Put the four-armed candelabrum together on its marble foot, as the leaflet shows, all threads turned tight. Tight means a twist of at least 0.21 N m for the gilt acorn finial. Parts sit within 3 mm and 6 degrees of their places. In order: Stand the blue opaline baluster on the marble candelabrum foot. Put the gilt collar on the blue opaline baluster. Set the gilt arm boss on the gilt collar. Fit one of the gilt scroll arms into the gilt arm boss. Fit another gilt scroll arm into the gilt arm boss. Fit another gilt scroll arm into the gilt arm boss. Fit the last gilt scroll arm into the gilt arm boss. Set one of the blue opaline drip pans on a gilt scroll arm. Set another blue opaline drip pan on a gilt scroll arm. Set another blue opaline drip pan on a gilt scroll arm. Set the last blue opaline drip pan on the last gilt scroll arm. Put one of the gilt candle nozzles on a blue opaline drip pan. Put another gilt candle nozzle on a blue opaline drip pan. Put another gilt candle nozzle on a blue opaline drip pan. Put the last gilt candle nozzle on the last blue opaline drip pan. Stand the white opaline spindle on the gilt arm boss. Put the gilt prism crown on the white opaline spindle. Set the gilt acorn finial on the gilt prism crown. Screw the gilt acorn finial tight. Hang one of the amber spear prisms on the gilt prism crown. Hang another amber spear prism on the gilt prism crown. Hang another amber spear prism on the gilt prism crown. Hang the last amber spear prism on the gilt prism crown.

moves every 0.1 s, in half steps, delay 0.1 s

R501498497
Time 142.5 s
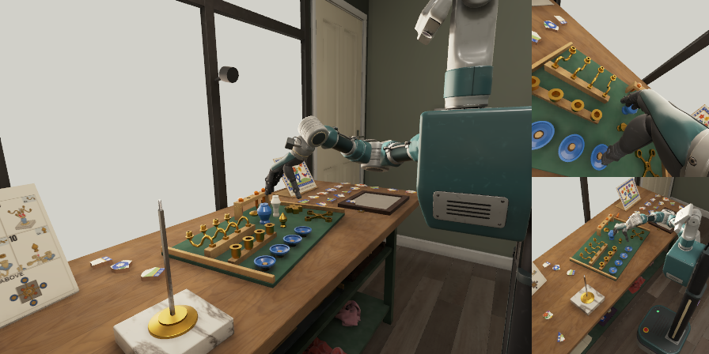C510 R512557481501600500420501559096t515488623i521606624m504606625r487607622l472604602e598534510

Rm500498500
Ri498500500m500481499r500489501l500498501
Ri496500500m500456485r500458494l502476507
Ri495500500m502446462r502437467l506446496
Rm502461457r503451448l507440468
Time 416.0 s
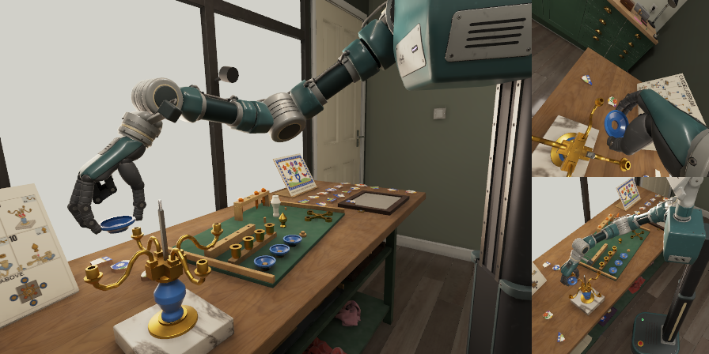C510 R435537365503600504426505433050t516514624i524578625m506579625r490543556l478541551e510495436

R493526422500486500500
R499532451498494501500e490492460
R502522478
hold
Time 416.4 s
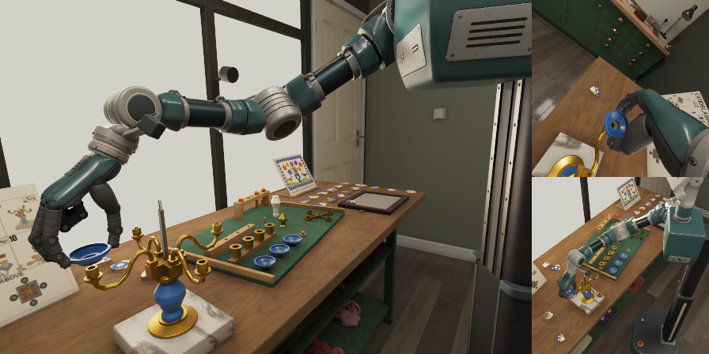C510 R433543353503600504431505428050t516514624i524578625m506579625r490543556l478541551e507494426

hold
hold
hold
R502500499
R502502499
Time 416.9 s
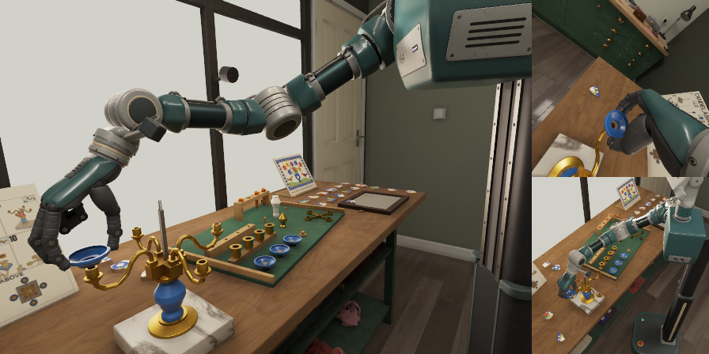C510 R433543353502600504430504428050t516514624i524578625m506579625r490543556l478541551e507494426

R501508502499500498500e495494498
R501514502e494490501
R501516502499500498500e495492498
R504518498e498498496
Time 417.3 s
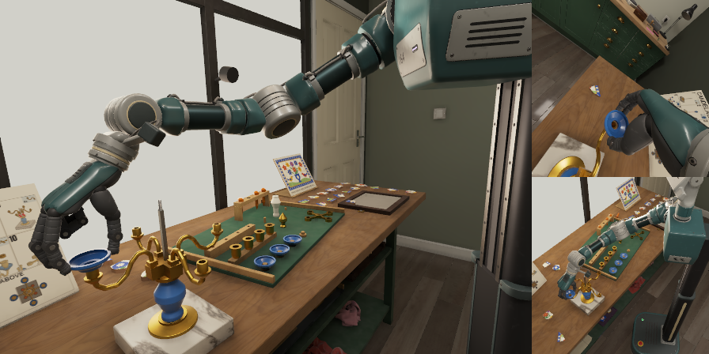C510 R433546353504600503430505428050t516514624i524578625m506579625r490543556l478541551e507493427

R504518498
R502514499
hold
R504500498
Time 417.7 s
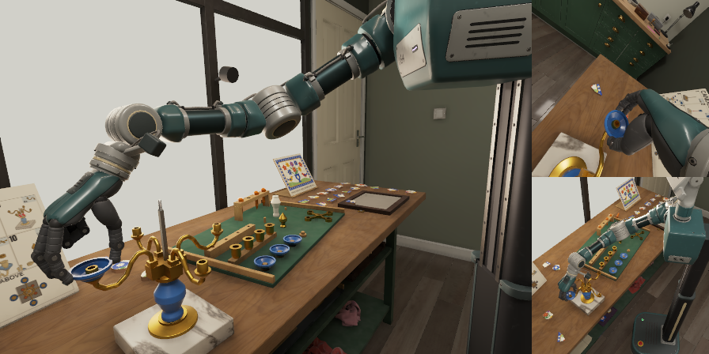C510 R433548353504600503430505428050t516514624i524578625m506579625r490543556l478541551e507493426

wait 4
R504500500
hold
hold
hold
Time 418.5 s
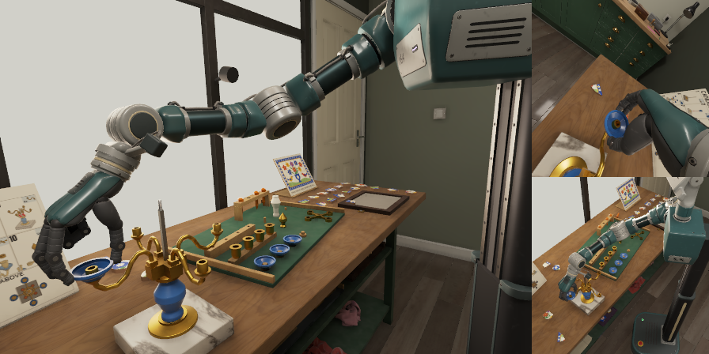C510 R434549353504600503431505428050t516514624i524578625m506579625r490543556l478541551e507494427

R502500499t500508499i500496499m500497499
Rt500500501i500499500m500499500
Rt500499500i500501500m500501500
Rt500499500i500502500m500502500
Rt500499499i500503500m500503500
Rt500498500i500503500m500503500
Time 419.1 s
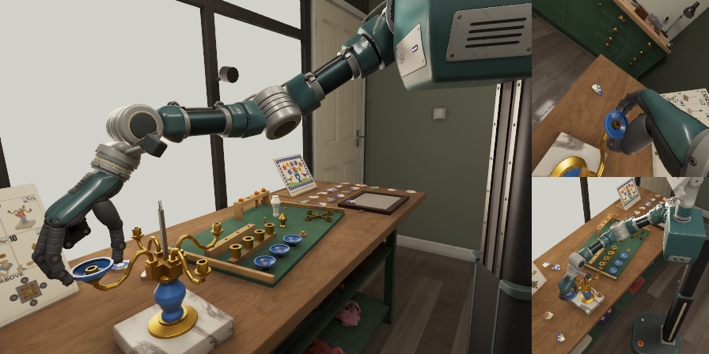C510 R434549353504600503430505428055t515511625i524581625m506582625r490543556l478541551e507494427

Rt500493500i500508500m500508500r500499504l500500502
Rt500493500i500508500l500499503
Rr500498507l501498506
hold
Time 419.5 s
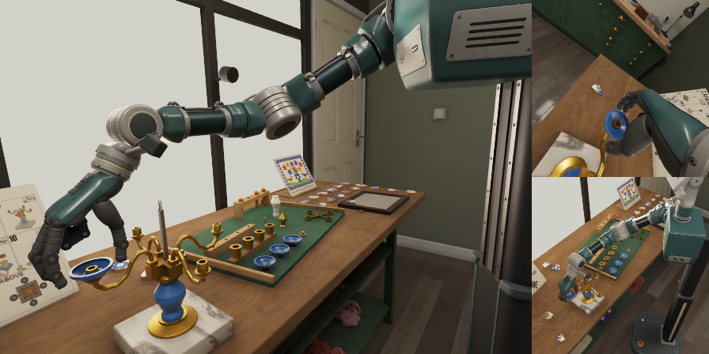C510 R434549353504600503430505428070t515504624i524589625m506589625r490541560l478540555e507494427

Rr500501503l500500503
Rr500500502l500500502
Rr500500502
hold
Rr500499501l501500501
R503484501t500499500i500501500m500501500r500499501
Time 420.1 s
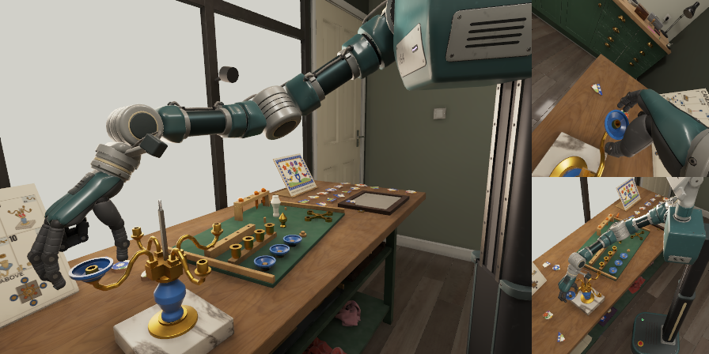C510 R434549353504600503430505428071t515504624i524590625m506589625r490541565l478539559e507494427

R505460506
R512448527500496500500m500501500
R525452561500492500500
R537466587500484500500
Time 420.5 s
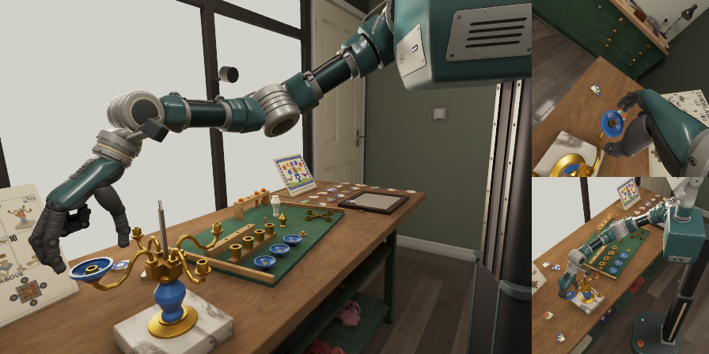C510 R435541357504600503432505427073t515503624i524590625m506590625r490540566l479539559e508492435

R545484598500478500500
R549496598500474500500e536500594
R552506595500472500500
R553510592499470498500
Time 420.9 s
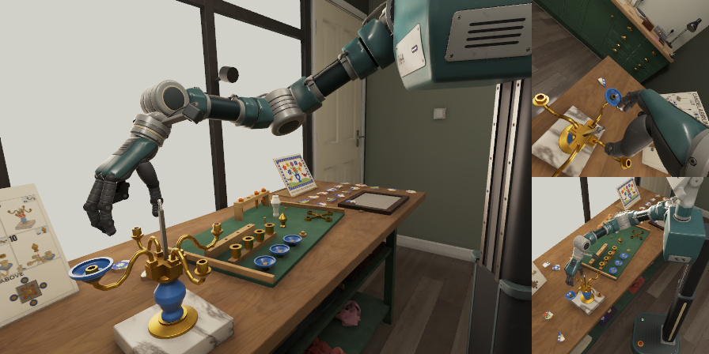C510 R445537378502600503445504417073t515503624i524591625m506590625r490540566l479539559e516493456

R554514589499470498500
R555516588500472500500
R558518589500472500500
R560520588499472498500
